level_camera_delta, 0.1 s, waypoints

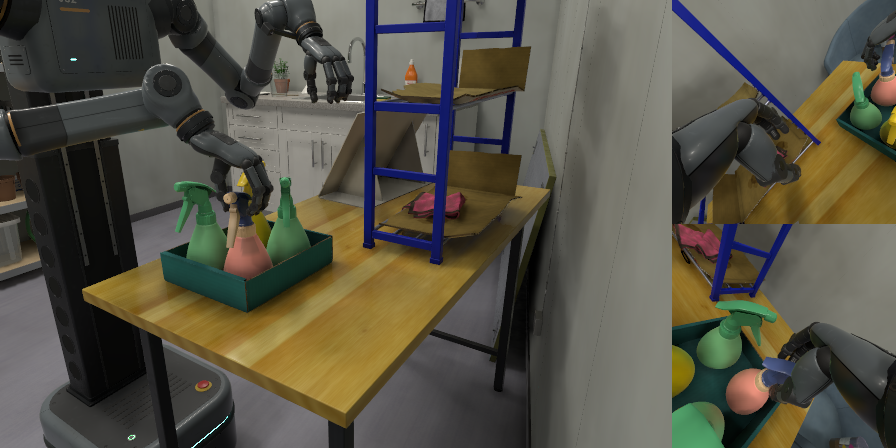R -166 243 791, 3 100 0, 98 -3 -19, 40, tips 17 18 124, 26 75 125, 6 74 125, -15 72 121. L -29 88 1115, 4 100 -4, -66 6 75, 52, tips 17 -13 123, 27 -81 124, 6 -81 124, -16 -81 121. Base. Camera 413, 0 34 94, 100 1 0

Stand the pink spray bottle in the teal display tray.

R500500500501501500501t500500500i500500500m500501500r499502500 L500500500500501499501t500500500i500501500m500500500r500500500 B501500500
